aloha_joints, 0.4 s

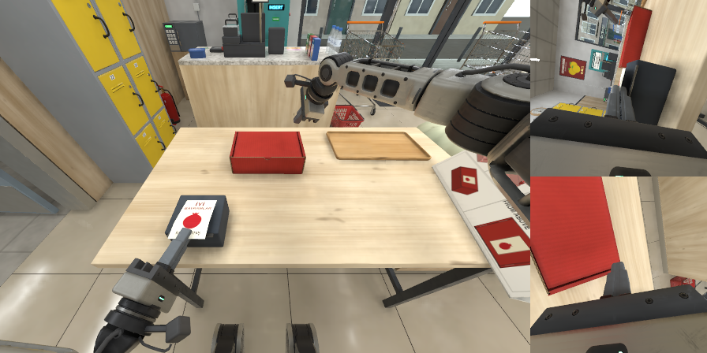R joints 94 20 -97 53 93 -55 -60, 688 -112 148, 48 25 -84, 87 0 50, 0. L joints 32 66 -112 142 -81 -81 17, 293 165 93, 97 -26 0, 0 0 -100, 0. Torso joints 363. Base. Head 0 45. Camera 121 0 439, 71 0 -71, 0 -100 0
[0.552, 1.160, -1.963, 2.485, -1.421, -1.412, 0.301, 0.00, 1.637, 0.349, -1.694, 0.932, 1.620, -0.953, -1.043, 0.00, 0.363, 0.000, 0.000, 0.000, -0.001, 0.787]

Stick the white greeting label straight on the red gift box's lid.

[0.821, 0.932, -1.732, 2.485, -0.843, -1.364, 0.085, 0.00, 1.635, 0.346, -1.693, 0.924, 1.623, -0.954, -1.048, 0.00, 0.363, 0.000, 0.000, 0.000, -0.002, 0.787]
